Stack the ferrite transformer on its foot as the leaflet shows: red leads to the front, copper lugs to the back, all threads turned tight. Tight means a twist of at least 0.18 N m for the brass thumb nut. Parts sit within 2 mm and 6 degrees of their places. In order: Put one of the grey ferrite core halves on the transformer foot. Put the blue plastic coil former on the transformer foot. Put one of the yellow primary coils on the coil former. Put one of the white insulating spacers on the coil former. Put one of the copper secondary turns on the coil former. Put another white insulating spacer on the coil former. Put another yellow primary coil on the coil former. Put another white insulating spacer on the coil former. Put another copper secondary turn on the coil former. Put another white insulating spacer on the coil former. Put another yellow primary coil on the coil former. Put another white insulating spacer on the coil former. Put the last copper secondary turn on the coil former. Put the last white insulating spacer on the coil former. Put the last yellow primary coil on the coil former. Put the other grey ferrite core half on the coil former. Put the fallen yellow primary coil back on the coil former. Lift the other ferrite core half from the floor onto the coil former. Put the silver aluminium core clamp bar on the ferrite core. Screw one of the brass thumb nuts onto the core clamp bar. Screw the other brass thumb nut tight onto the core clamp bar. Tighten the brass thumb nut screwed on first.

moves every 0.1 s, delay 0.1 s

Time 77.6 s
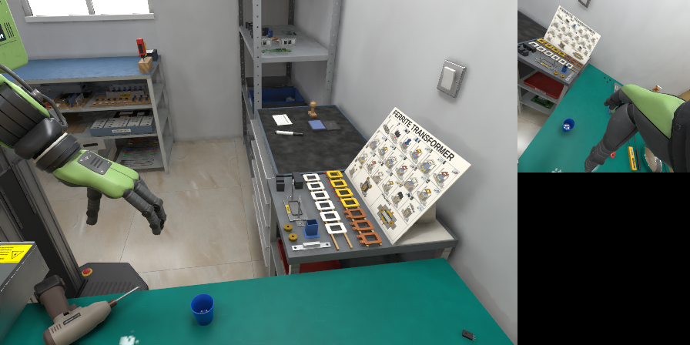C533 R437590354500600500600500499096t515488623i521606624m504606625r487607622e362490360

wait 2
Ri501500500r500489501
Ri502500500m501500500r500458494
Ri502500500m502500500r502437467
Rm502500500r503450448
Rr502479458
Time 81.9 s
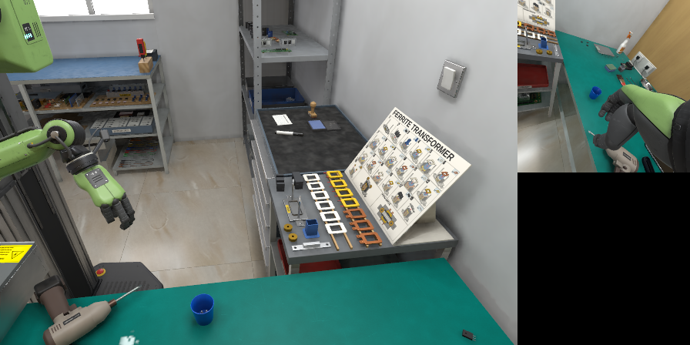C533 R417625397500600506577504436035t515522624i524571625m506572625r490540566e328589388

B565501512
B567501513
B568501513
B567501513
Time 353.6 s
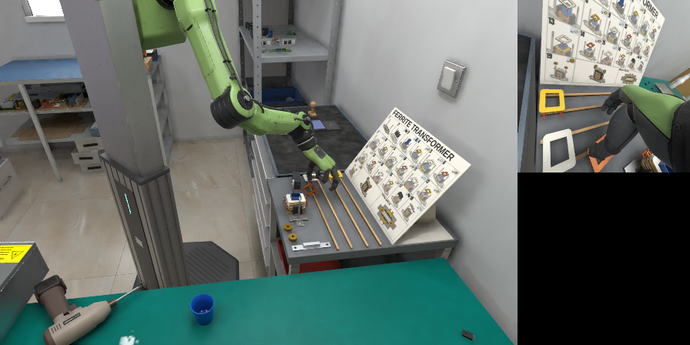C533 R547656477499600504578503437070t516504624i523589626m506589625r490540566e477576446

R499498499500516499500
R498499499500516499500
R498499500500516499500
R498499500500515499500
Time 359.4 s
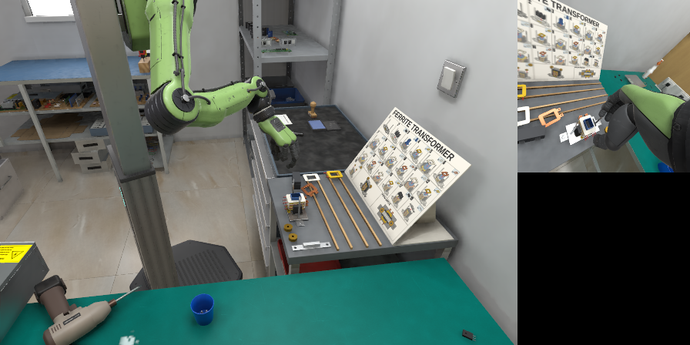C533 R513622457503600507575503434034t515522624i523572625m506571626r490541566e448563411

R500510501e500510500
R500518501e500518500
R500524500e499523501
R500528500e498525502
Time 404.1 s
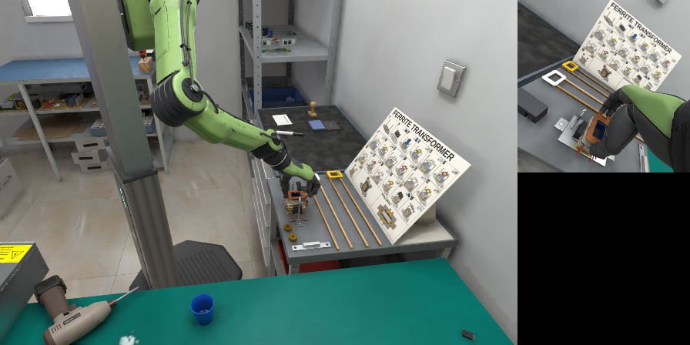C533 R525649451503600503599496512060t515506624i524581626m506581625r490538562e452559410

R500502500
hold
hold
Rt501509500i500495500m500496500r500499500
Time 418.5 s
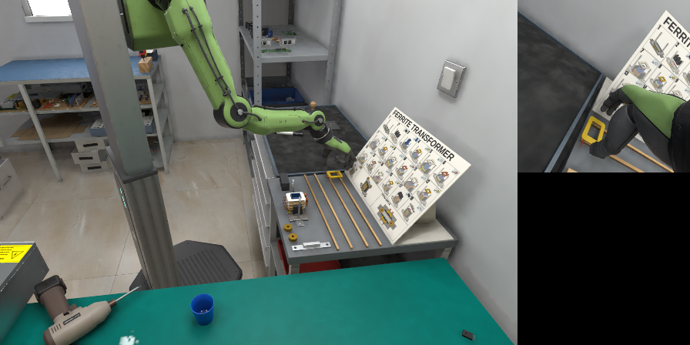C533 R564656499502600498600498509064t515507624i524586625m507587625r490540566e475587466

R496517500
R499514500501500500500
R500508500
hold
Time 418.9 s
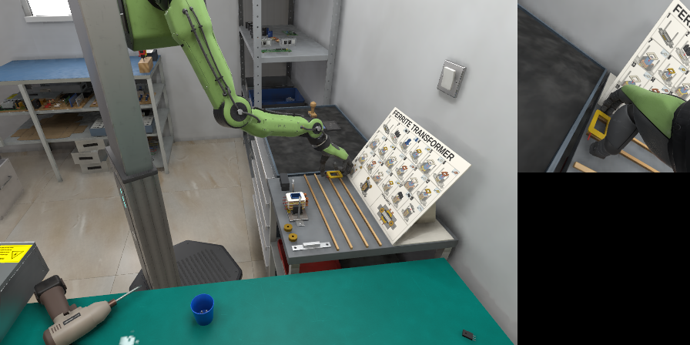C533 R563661499502600499600498510064t515507624i524586625m507587625r490540566e475587467

R500500500
hold
Rt500505500i500496500m500496500
Rt500506500i500495500m500495500
Ri500495500m500495500
Rt500505500i500495500m500495500
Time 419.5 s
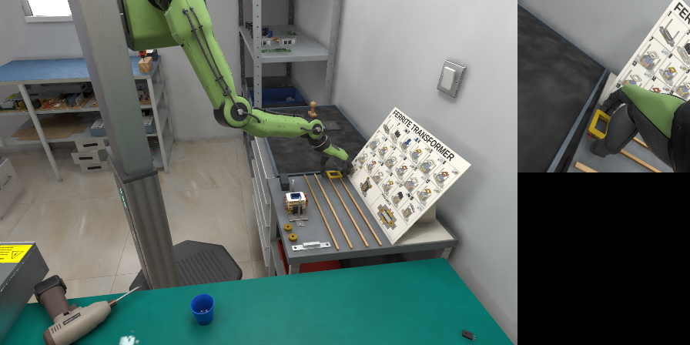C533 R563661499502600499600498510056t515512624i524582625m507583625r490540566e475587468

Ri500495500m500495500
Rt500504500i500495500m500495500
R500500500t500501500i500499500m499500500
Rt500506500i499498500m500499500r500500499
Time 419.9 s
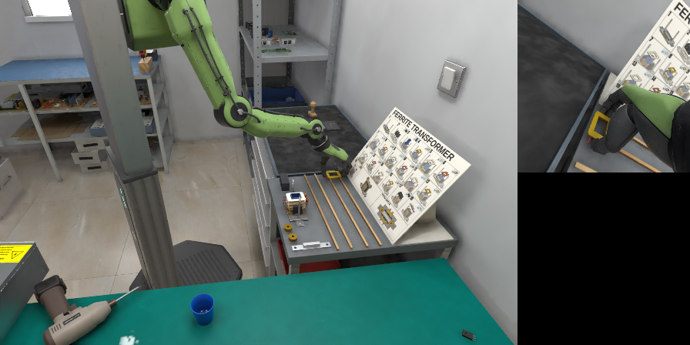C533 R563661499502600499600498510050t515514624i524578626m506579625r490540566e475587468

Rt500511499i499497499m500497499r500500497
Rt500512499i499495499m500495499
Rr500500497
Rt501512499i500493500m500494499r500500497
hold
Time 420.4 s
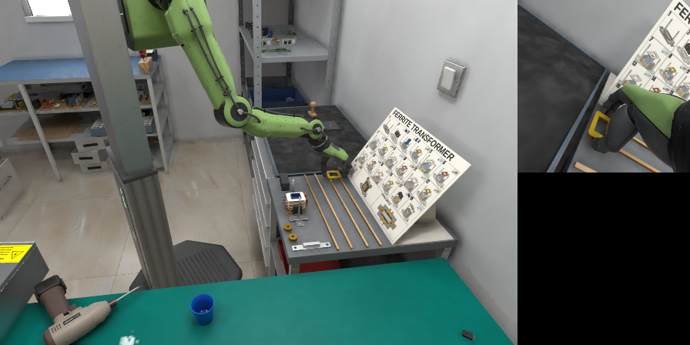C533 R563661499502600499600498510048t515516625i524578625m506579625r490540562e475587468

Ri500493499r500500497
hold
Rt501512498r500499501
Rr500499501
hold
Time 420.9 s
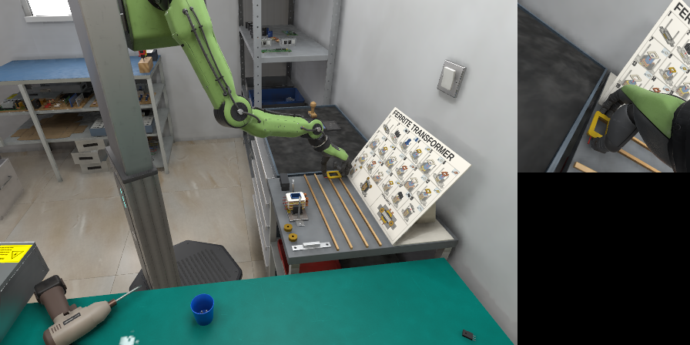C533 R563661499502600499600498510048t515516624i524578625m507579625r490539560e475587468

Rr500499501
hold
Rr500499501
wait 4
R499492499
R497484496500501499500
R489479487500502498500
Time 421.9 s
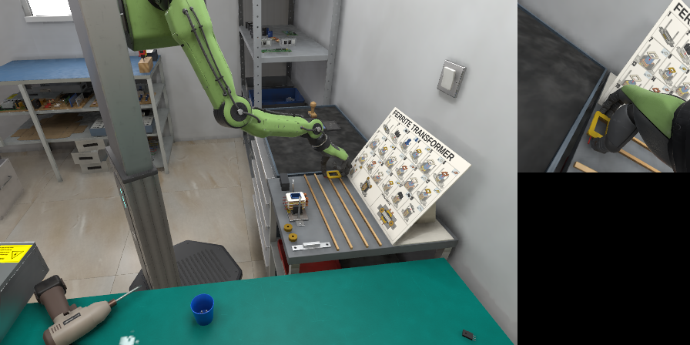C533 R563659499502600499600498509048t515516624i524578625m507579625r490538562e474588465

R481478478499503498500
R474479471499503499500
R470481467499503498500
R469482464499503498500
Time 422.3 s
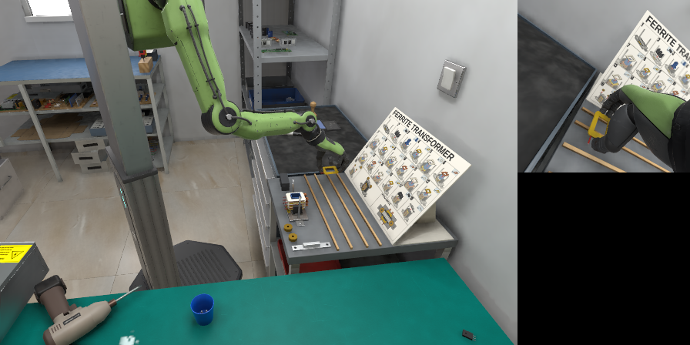C533 R554650488505600498600495505048t515516624i524578625m507579625r490538562e463586448

R469483464499502498500
R469483465
R469483464500499499500
R469483464500498500500
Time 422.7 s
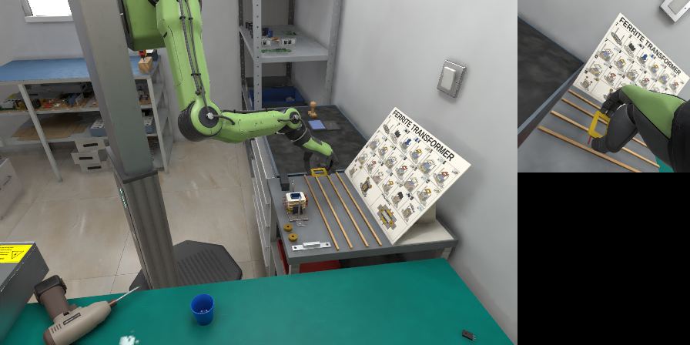C533 R541642472508600497600492503048t515516624i524578625m507579625r490538562e456574425

R469484464501497501500
R469488464502496504500
R471496466502495507500
R478513475503496506500
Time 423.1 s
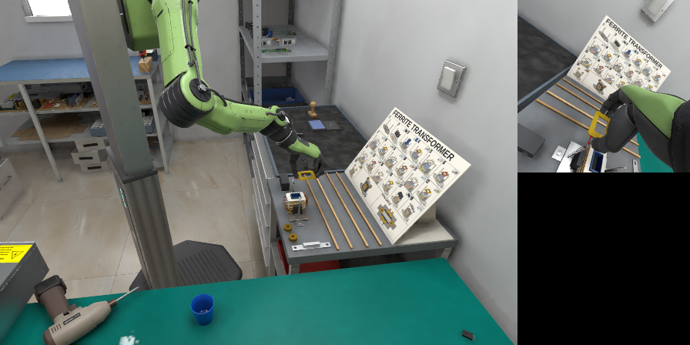C533 R528636457504600499600496508048t515516624i524578625m507579625r490538562e460548405

R486526485503497503500
R493524492
R497515497501499499500
R500508500
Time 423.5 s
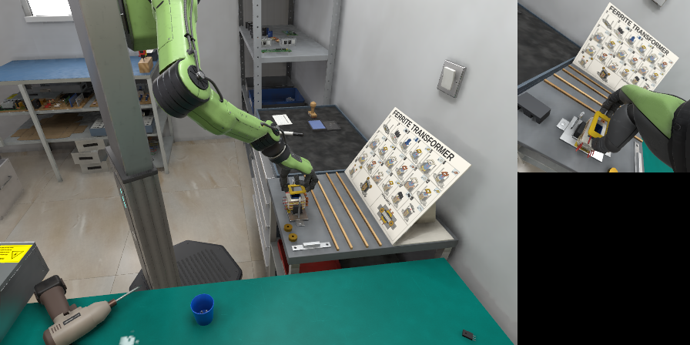C533 R523645451501600503599499512048t515516624i524578625m507579625r490538562e454553407

R501504501
R501502501
R500501500
hold
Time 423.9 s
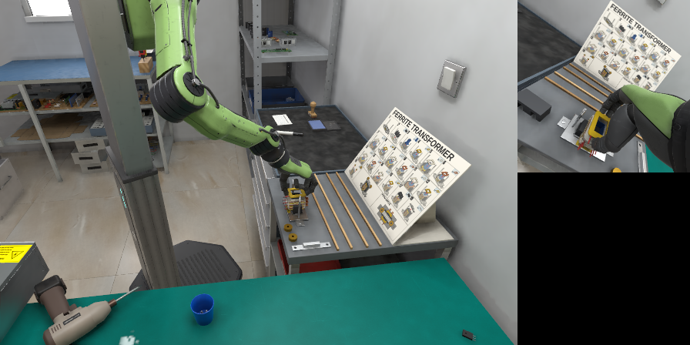C533 R523647451501600503599498512048t515516624i524578625m507579625r490538562e453554408

hold
R500502500497502500500
R499503501494503501500
R499502502495502501500
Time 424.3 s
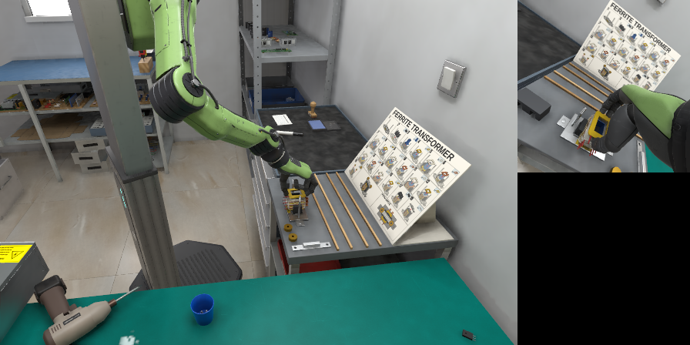C533 R523647451501600500599499510048t515516624i524578625m507579625r490538562e452556409

R499501501498501500500
R500501500
R500502500
R500502500
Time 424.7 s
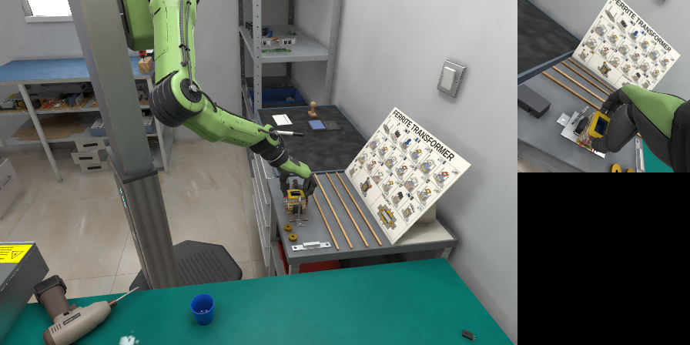C533 R523648451500600497600500509048t515516624i524578625m507579625r490538562e451558410

R500502500
R500502500
hold
hold
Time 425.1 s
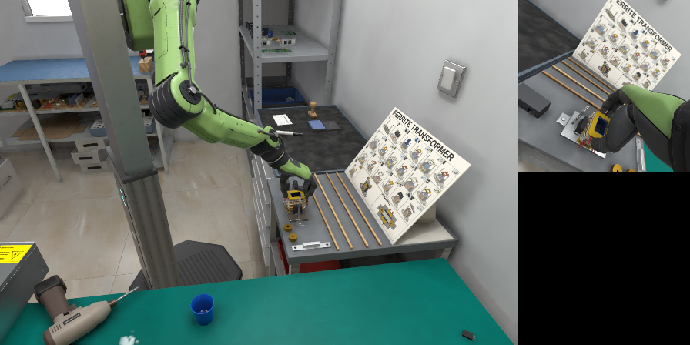C533 R523649451501600497600500509048t515515624i524578625m507578625r490538562e451559410

Rt501509499i500495499m500496499r500499501
Rt500503500i500498500m500499500r500499500
Rt500499500i500501500m500501500r500501500
Rt500498500i500502500m500502500r500501499
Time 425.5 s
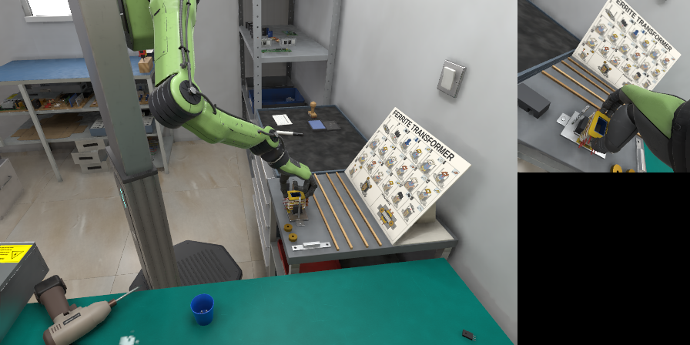C533 R523649451501600497600500509049t515514625i524578625m507579625r490537562e451559410

Rt500497500i500504500m500504500
Rt500496500i500505500m500505500
Rt500492500i500510500m500510500r500501502
Ri499510500m500507500r500501504
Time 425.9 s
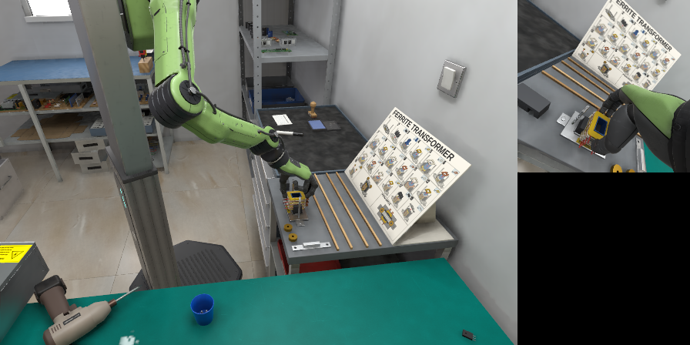C533 R523649451501600497600500509057t515511625i524582625m507584625r490538561e451559410

Rr500501504
Ri500501500m499500500
R499498500i500498500m500499500r500501501
R499492501m500499500
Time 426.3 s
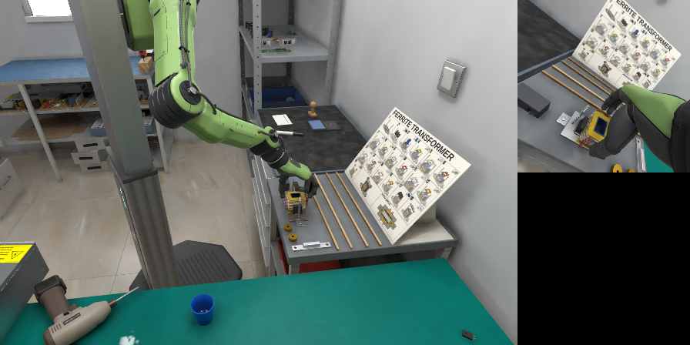C533 R523649451500600497600500509070t515505625i524590625m506589625r490539565e451558410

R500485504
R499483516
R497485530501499499500
R496490542502498499500
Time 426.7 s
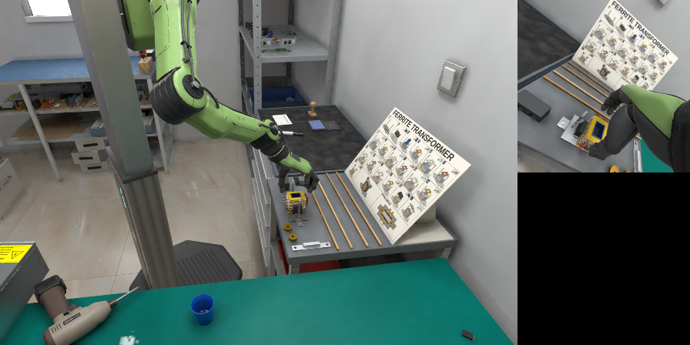C533 R522643455501600498600500509069t515505624i524589625m506588625r490540566e452557410

R496494548502498499500
R495496550502497499500
R496497549503496500500
R496498546503496500500
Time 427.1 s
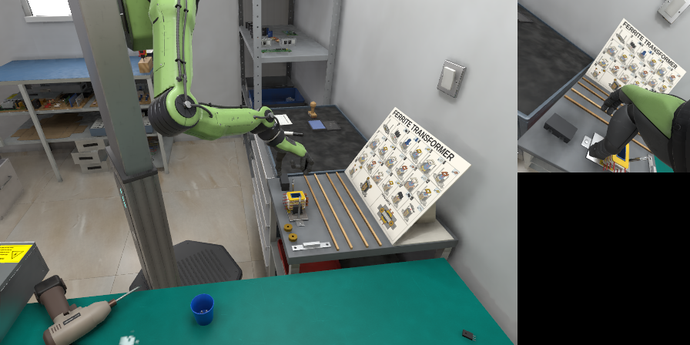C533 R521641473502600500599498512069t515505624i524589625m506588625r490540566e446569419

R496498543503496501500
R497499534502497501500
R498499524502498501500
R498500512
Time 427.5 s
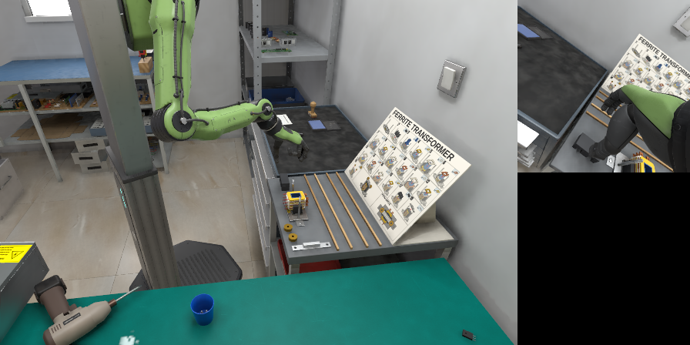C533 R520640492501600504598498518069t515505624i524589625m506588625r490540566e440583437

hold
hold
hold
B500500499
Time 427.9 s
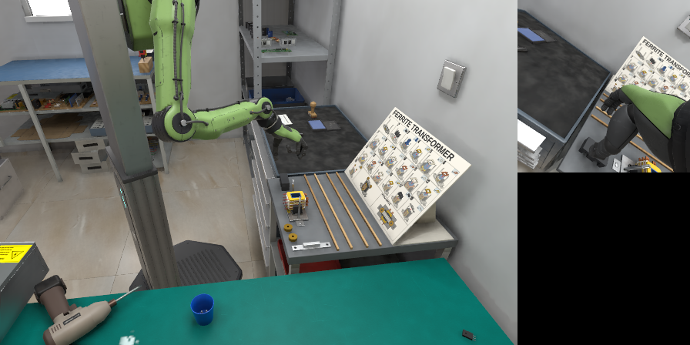C533 R519640494501600505598498518069t515505624i524589625m506588625r490540566e440583438

B500500489
B500500471
B500500455
B500500449
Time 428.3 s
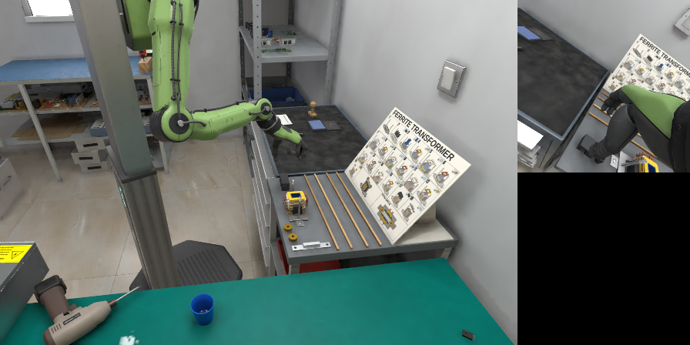C533 R519640488501600505599498513069t515505624i524589625m506588625r490540566e435583435

B500500453
B500500467
hold
hold
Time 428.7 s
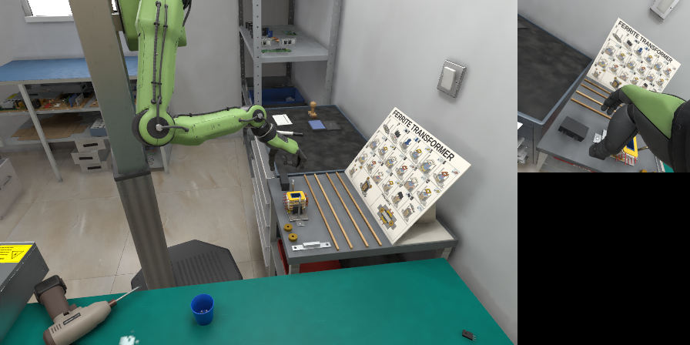C533 R515640474502600505600498501069t515505624i524589625m506588625r490540566e427583432

hold
hold
hold
hold
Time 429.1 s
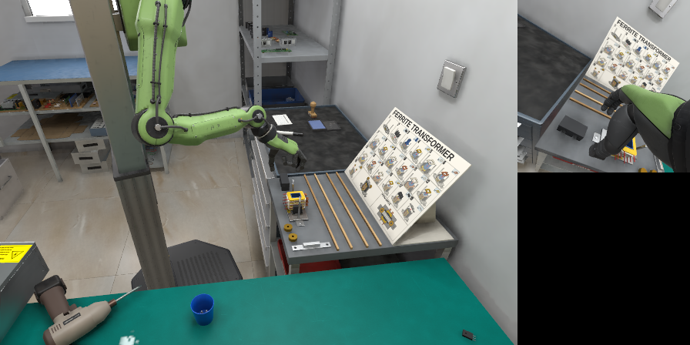C533 R516640475502600505600498501069t515505624i524589625m506588625r490540566e428583433

R500501500
R500506500e500506500
R500513501e500514500
R500518500e500519500
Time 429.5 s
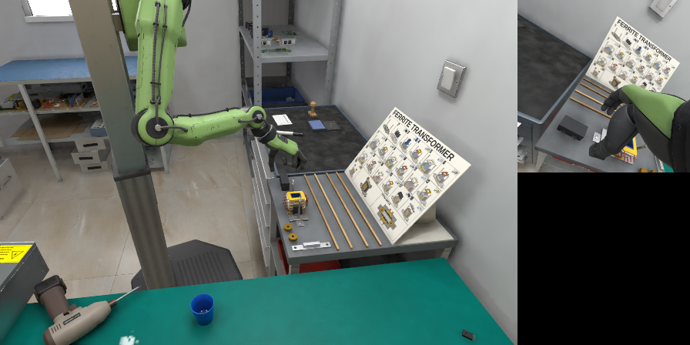C533 R516642475502600505600498501069t515505624i524589625m506588625r490540566e428586433

R500516500e500517500
R500509500e500510500
hold
hold
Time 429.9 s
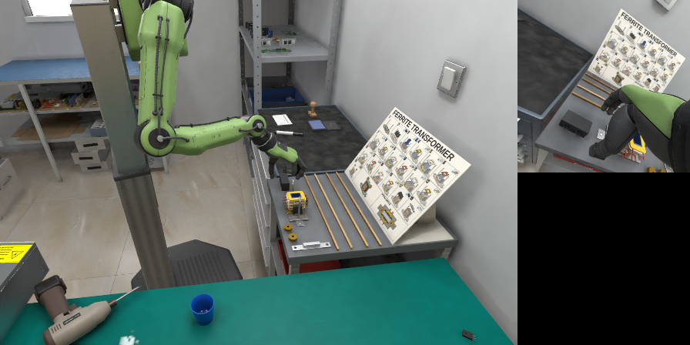C533 R516647475502600505600498501069t515505624i524589625m506588625r490540566e428591433

hold
hold
R500502506501499500500t500505500i500494500m500495500
R501504513t500512500i500487500m500488500
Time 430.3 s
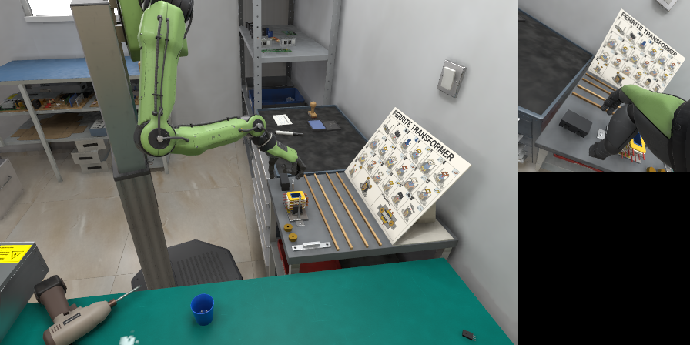C533 R516647476502600505600498502067t515506624i524587625m506587625r490540566e428591434

R502505519502498500500i500487500m500488500
R502506522502497500500t500511500i500489500m500489500
R501505519502497500500t500508500i500495500m500495500
R501504513t500502500i500497500m500496500
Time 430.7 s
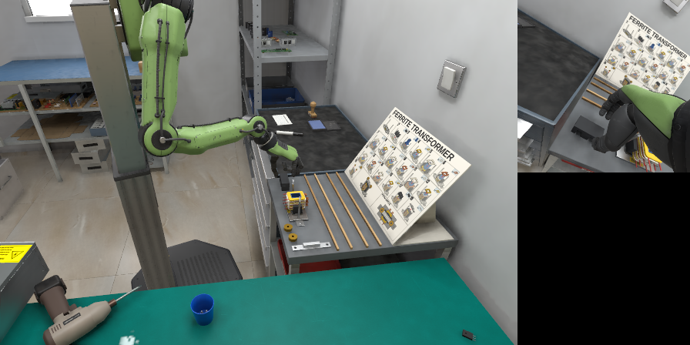C533 R516650484501600508600498505039t515519625i524573625m506573625r490540566e427595442

R500502507i500501500m500499500
Rt500505499i500496500m500496499
Rt500502500i500499500m500499500
R500500500t500507499i500497500m500497500
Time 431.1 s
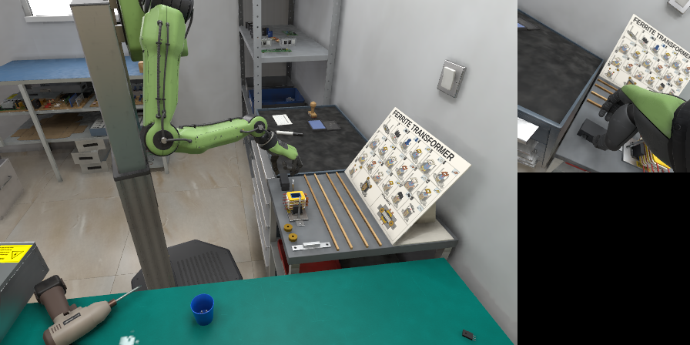C533 R517650486501600509600498506033t515523624i524570625m506570625r490540566e427596444

R500501500t500499500i500502500m500501500
R500508499501500500500
R500514499m500502500
R500516499501500500500
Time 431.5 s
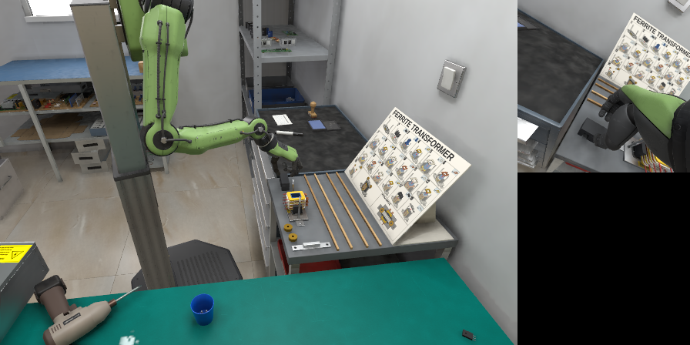C533 R517653486501600509600498506034t515522624i524572625m506571625r490540566e427596444

R500514500
R500508500
hold
hold
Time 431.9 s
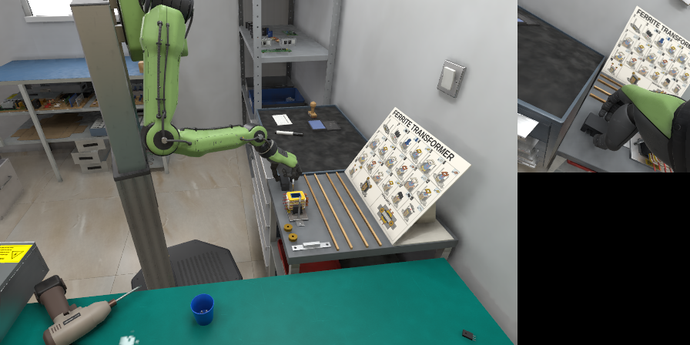C533 R517657486501599510600498506035t515522624i524572625m506571625r490540566e427596445

R500500500t500504500i500496500m500496500
Rt500505500
Ri500496500m500496500
Rt500504500i500496500m500496500
Rt500499500i500496500m500496500
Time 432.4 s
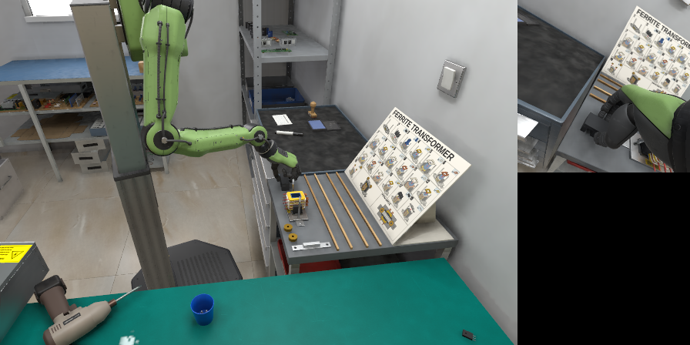C533 R517657485501599510600498506026t515526624i524567625m506567625r490540566e427596445

Ri500496500m500495500
Rt500503500i500499500m500499500
Rt501512498i500498499m500498499r500500498
Rt502518495i499495498m500496497r500500497
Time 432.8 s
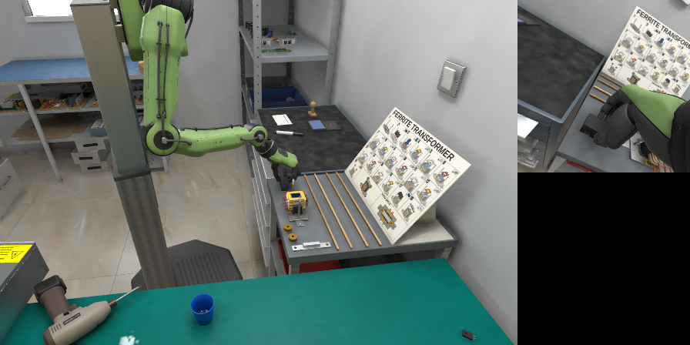C533 R517657486501599510600498506024t515526625i524565625m506565625r490540565e427596445

Rt501518495i499493498m499493497r500500497
Ri499491498m499491497r500500497
Rr500500497
Rr500500497
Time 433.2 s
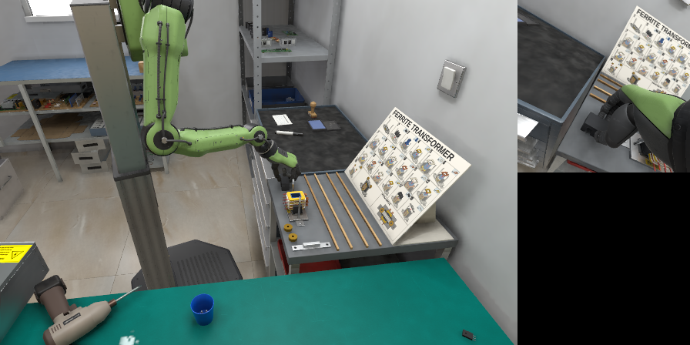C533 R517657486501599510600498506022t515528624i524565625m506565625r490540561e427596445

Rr500500497
hold
Rr500499502
hold
Rr500499502
